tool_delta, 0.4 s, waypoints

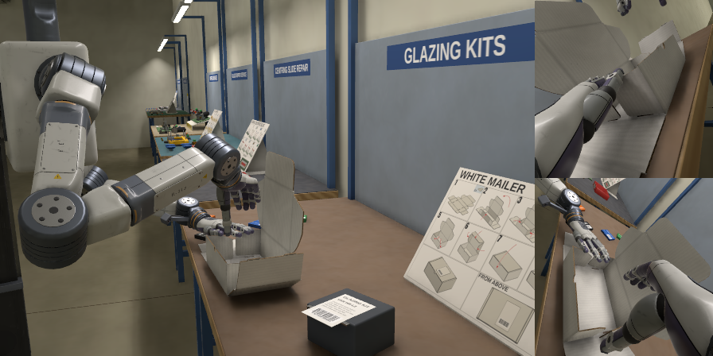R -82 296 1110, 6 96 26, 22 -26 94, 96, tips 15 -9 124, 21 103 125, 4 103 125, -12 103 122, -28 102 104. L -131 473 1363, 37 80 -48, -63 59 50, 28, tips 54 -104 74, 27 -141 100, 4 -153 102, -18 -145 97, -40 -123 86. Base. Camera 480, -1 18 98, 100 3 0

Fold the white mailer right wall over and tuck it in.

R457474481468505491500t500497499i500503499m500503500r500504500l500503499 L499509510496501499505t508505503i500497496m500500500r496508508l500501501 B500500500
